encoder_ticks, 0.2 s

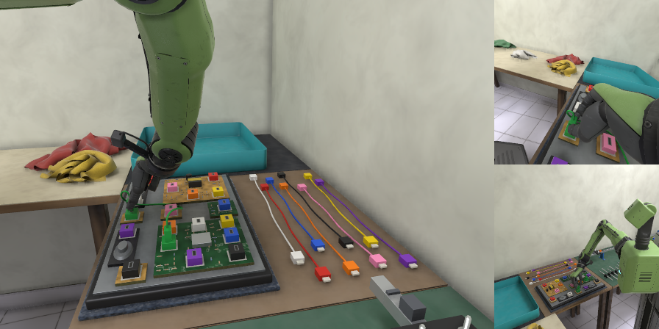R joints -51 100 115 16 90, 343 -264 74, -15 41 -90, 84 54 10, 4, tips 17 34 124, 16 62 126, 7 45 63, -10 44 55. Torso joints 673. Base. Camera -153 -702 359, 89 33 -32, 35 -94 -1
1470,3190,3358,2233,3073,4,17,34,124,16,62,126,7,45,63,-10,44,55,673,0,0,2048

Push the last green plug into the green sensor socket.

1472,3181,3370,2203,3062,0,19,67,108,22,28,108,7,45,63,-10,44,55,672,0,0,2048
